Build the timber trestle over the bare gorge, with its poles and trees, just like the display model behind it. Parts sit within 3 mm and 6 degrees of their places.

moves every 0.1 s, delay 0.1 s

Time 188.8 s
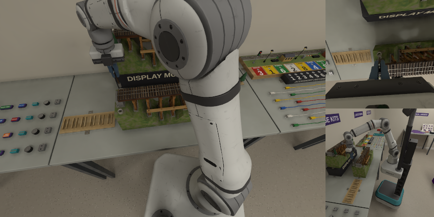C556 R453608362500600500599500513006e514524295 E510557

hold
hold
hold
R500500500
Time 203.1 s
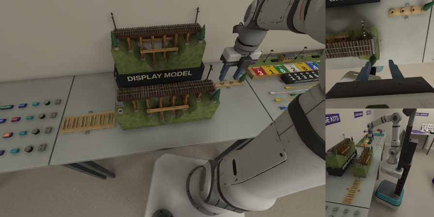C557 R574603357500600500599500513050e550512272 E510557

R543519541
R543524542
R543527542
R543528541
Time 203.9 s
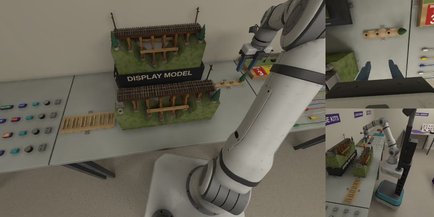C557 R609623390500600499599500513050e571531312 E510557

R542528541
R540528539
R534527533
R527525526
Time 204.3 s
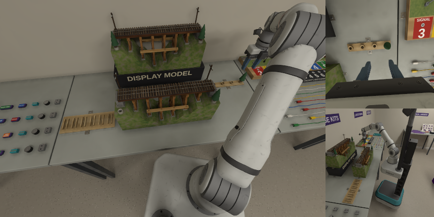C557 R624634404500600499599500513050e580544324 E510557

R516520516
R509516509
R503509504501500500500
hold
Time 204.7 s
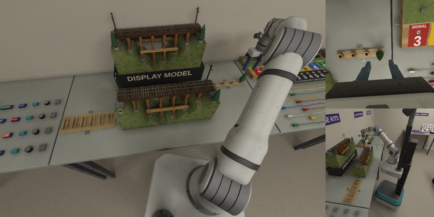C557 R630642410500600499599500513050e586556332 E510557

R500500500
hold
R500501499
R500508499
R499517499500500499500
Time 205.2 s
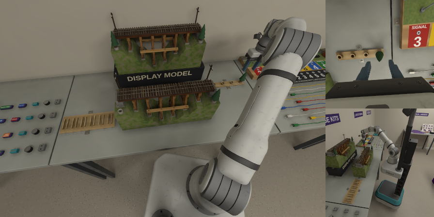C557 R630642410500600500599500513050e587556332 E510557

R499528500
R499534500
R500534500
R501531500
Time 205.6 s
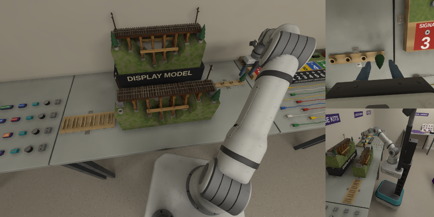C557 R630656410501600500599500513050e588561334 E510557

R500523500
R500515500
R500506500
R500502500
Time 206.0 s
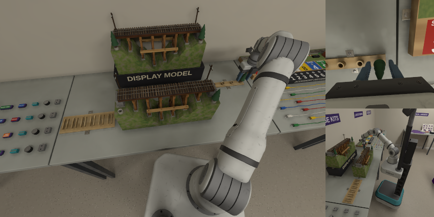C557 R630663410501600500599500513050e589564336 E510557

hold
R500500500500500500476
hold
hold
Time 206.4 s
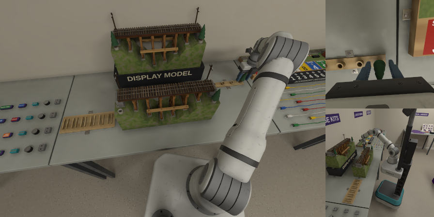C557 R630663410501600500599499513045e589564336 E510557

hold
hold
hold
hold
R500500500500500500493
R500500500500500500504
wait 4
R500489499
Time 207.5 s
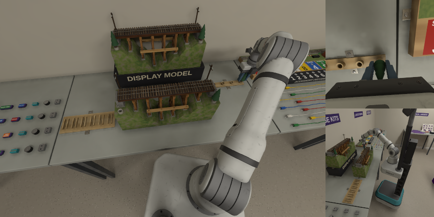C557 R630663410501600500599499513031e589564336 E510557

R498477499
R489468498
R476466496
R459467494
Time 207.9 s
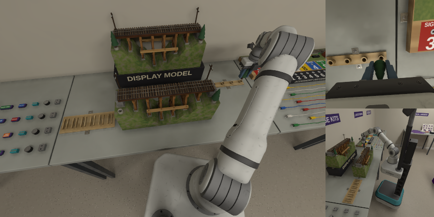C557 R627654410501600500599499513031e587560334 E510557

R447469491
R441473489
R441474488
R441475487
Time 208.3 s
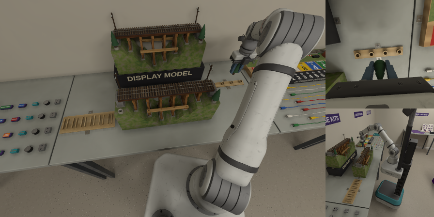C557 R606642406501600500599499513031e575545328 E510557

R441474486
R441475484
R442475484
R442475482
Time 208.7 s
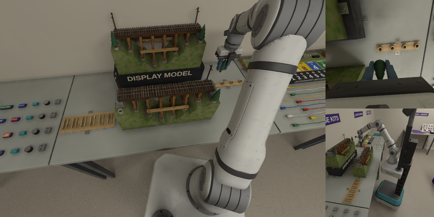C557 R579630400501600500599499513031e559531317 E510557

R443474481
R443475480
R443476479
R443478478
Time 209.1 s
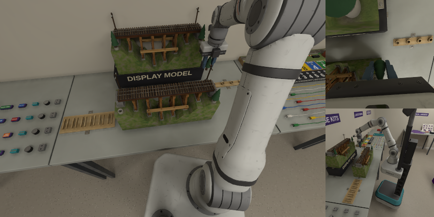C556 R558621393501600500599499513031e551525309 E510557

R443479476
R443481474
R443483474
R443484472
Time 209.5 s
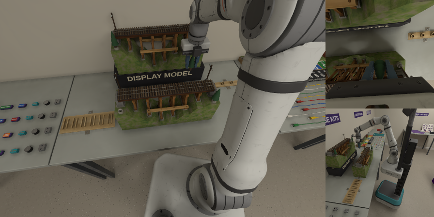C556 R531612382501600501599499513031e541518295 E510557

R444485471
R444486469
R444489468
R444493467
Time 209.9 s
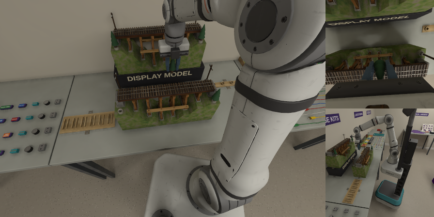C557 R511607371501600501599499513031e538516288 E510557

R445497466
R446499464
R446500463
R447500462
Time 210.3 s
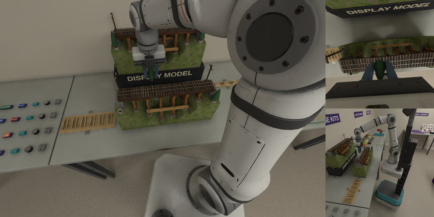C557 R488605356501600501599499513031e533515281 E510557

R448501462
R450501461
R453503462
R462509468
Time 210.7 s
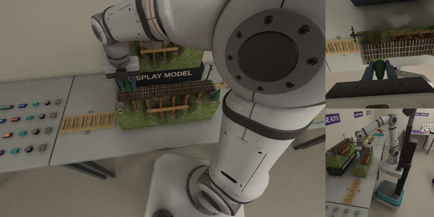C556 R465606339501600501599499513031e528515277 E510557

R472517477
R484526488
R493532496500500501500
R498529500
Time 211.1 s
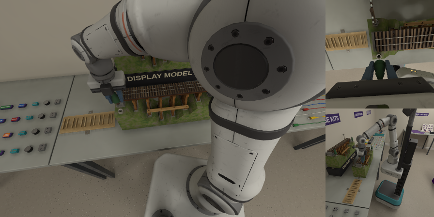C556 R457615332500600500599500513031e522516278 E510557

R500521500
R500510500
hold
hold
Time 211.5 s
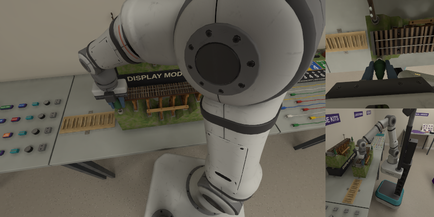C556 R457621332500600501599500513031e521517280 E510557

hold
R500501500
R500503499
R499505499
R499506499
R499506499
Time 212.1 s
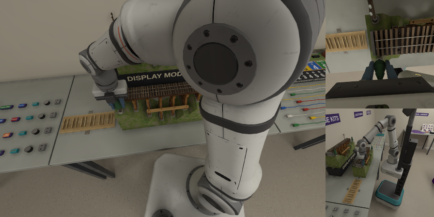C556 R457622332500600500599500513031e520517280 E510557

R500506499
R500505500
R500507500
R500508501
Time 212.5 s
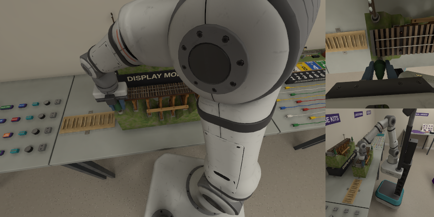C556 R456625332500600501599500513031e519518281 E510557

R500506500
R500505500
hold
hold
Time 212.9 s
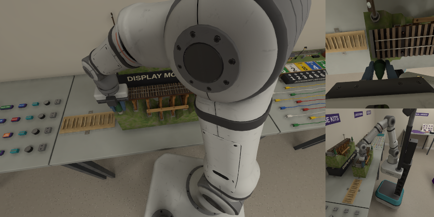C556 R456627332500600501599500513031e518518281 E510557

R500502500499500500513
R500500500
hold
hold
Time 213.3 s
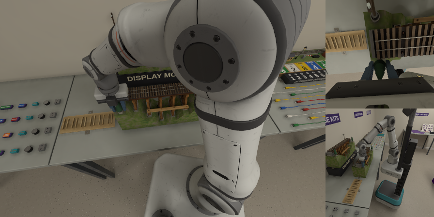C557 R457627332500600500599500513038e518518281 E510557

hold
hold
hold
hold
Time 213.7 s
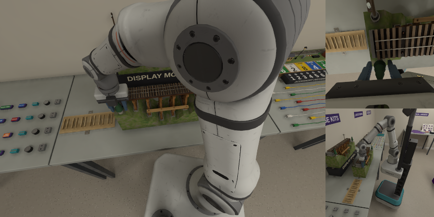C556 R457627332500600500599500513044e518518281 E510557

hold
hold
hold
R500488500
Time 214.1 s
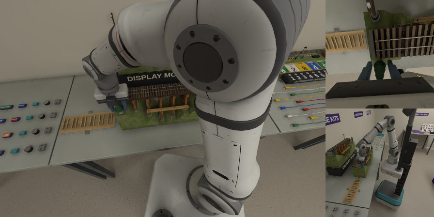C556 R457627332500600500599500513044e518518281 E510557

R500474500
R500456500
R501444499500500500540
R505438496500500500540
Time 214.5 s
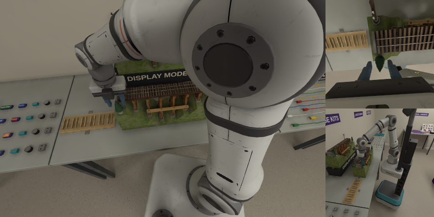C557 R457611332500600500599500513044e524515277 E510557

R511439491500500500540
R517450486500500499540
R521463483500500499540
R518476485500500500540
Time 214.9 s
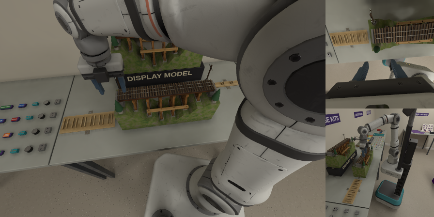C556 R461591328500600500599500513067e532513271 E510557

R514485489500500500539
R507493494
hold
hold
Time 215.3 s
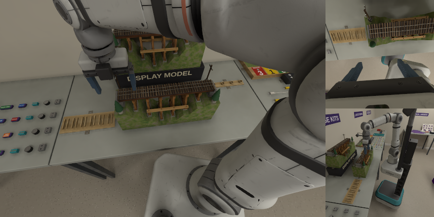C556 R466585324500600501599500513103e538512265 E510557

hold
hold
hold
hold
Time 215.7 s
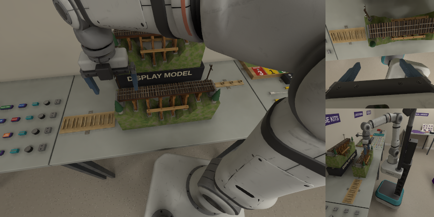C556 R466586324500600500599500513110e538512265 E510557

hold
hold
hold
hold
hold
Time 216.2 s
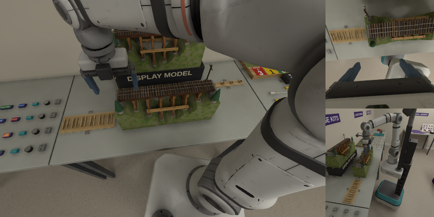C556 R466586324500600500599500513110e538512265 E510557

hold
hold
hold
hold
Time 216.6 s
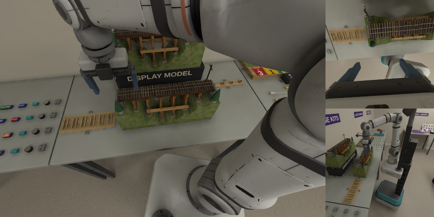C556 R466586324500600500599500513110e538512265 E510557

hold
hold
hold
hold
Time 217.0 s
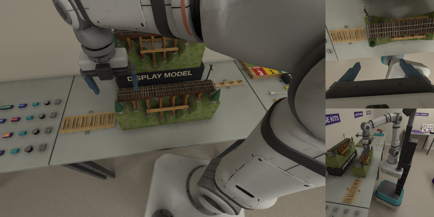C556 R466586324500600500599500513110e538512265 E510557

done
